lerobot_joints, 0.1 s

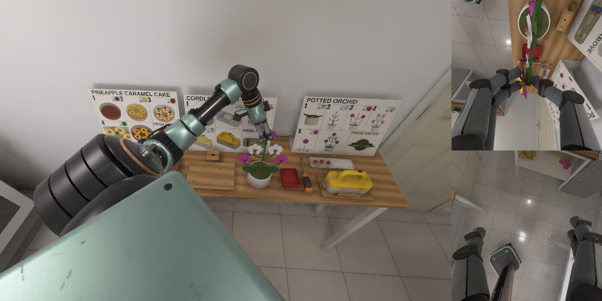R joints 44 92 120 -93 116 -42, 381 -495 640, 35 -30 -89, -45 -89 12, 126, tips 0 -75 146, 12 74 147, -12 74 147. L joints 21 39 95 59 -96 -123, 550 362 305, 28 -33 -90, 67 74 -6, 13, tips 0 15 144, 12 -16 146, -12 -14 147. Torso joints 925. Base. Head 50 50. Camera 103 59 833, 41 50 -77, 77 -64 0
{"right_j1.pos": 43.5, "right_j2.pos": 92.3, "right_j3.pos": 120.4, "right_j4.pos": -93.1, "right_j5.pos": 115.9, "right_j6.pos": -42.3, "right_grip.pos": 100, "right_thumb_x.pos": 0.0, "right_thumb_y.pos": -74.9, "right_thumb_z.pos": 145.6, "right_index_x.pos": 11.5, "right_index_y.pos": 73.7, "right_index_z.pos": 146.7, "right_middle_x.pos": -11.5, "right_middle_y.pos": 73.7, "right_middle_z.pos": 146.7, "left_j1.pos": 20.9, "left_j2.pos": 39.4, "left_j3.pos": 95.5, "left_j4.pos": 59.2, "left_j5.pos": -96.2, "left_j6.pos": -122.6, "left_grip.pos": 10, "left_thumb_x.pos": 0.0, "left_thumb_y.pos": 14.8, "left_thumb_z.pos": 144.2, "left_index_x.pos": 11.5, "left_index_y.pos": -15.8, "left_index_z.pos": 146.2, "left_middle_x.pos": -11.5, "left_middle_y.pos": -14.0, "left_middle_z.pos": 146.9, "t1.pos": 925.3, "forward.pos": 0.0, "left.pos": 0.0, "turn_left.pos": 0.0, "pan.pos": 50.3, "tilt.pos": 49.9}

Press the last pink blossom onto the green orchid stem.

{"right_j1.pos": 44.1, "right_j2.pos": 91.6, "right_j3.pos": 120.4, "right_j4.pos": -93.4, "right_j5.pos": 116.8, "right_j6.pos": -42.3, "right_grip.pos": 100, "right_thumb_x.pos": 0.0, "right_thumb_y.pos": -74.9, "right_thumb_z.pos": 145.6, "right_index_x.pos": 11.5, "right_index_y.pos": 73.6, "right_index_z.pos": 146.8, "right_middle_x.pos": -11.5, "right_middle_y.pos": 73.6, "right_middle_z.pos": 146.8, "left_j1.pos": 20.2, "left_j2.pos": 39.3, "left_j3.pos": 95.4, "left_j4.pos": 59.1, "left_j5.pos": -95.5, "left_j6.pos": -123.0, "left_grip.pos": 0, "left_thumb_x.pos": 0.0, "left_thumb_y.pos": -15.4, "left_thumb_z.pos": 126.6, "left_index_x.pos": 11.5, "left_index_y.pos": 9.4, "left_index_z.pos": 133.8, "left_middle_x.pos": -11.5, "left_middle_y.pos": 14.9, "left_middle_z.pos": 131.9, "t1.pos": 925.3, "forward.pos": 0.0, "left.pos": 0.0, "turn_left.pos": 0.0, "pan.pos": 50.1, "tilt.pos": 49.9}
